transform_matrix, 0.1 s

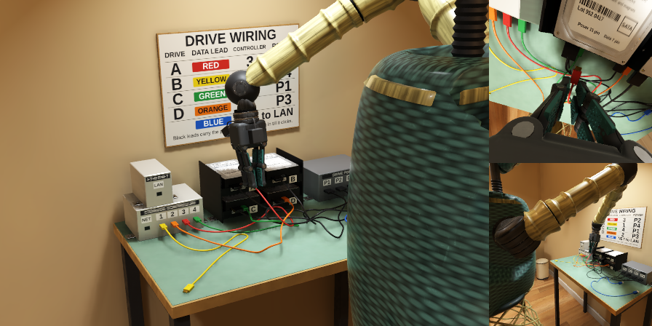R 693 -42 133, -19 1 -98, -2 -100 0, 13. Base. Camera -493 692 619, 82 -49 -30, -52 -85 -3
matrix: 0.982 -0.018 -0.186 0.693 -0.018 -1.000 0.005 -0.042 -0.186 -0.002 -0.982 0.133; gripper: 0.013
base: 0.000 0.000 0.000

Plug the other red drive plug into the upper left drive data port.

matrix: 0.979 -0.088 -0.186 0.706 -0.086 -0.996 0.018 -0.044 -0.187 -0.002 -0.982 0.129; gripper: 0.007
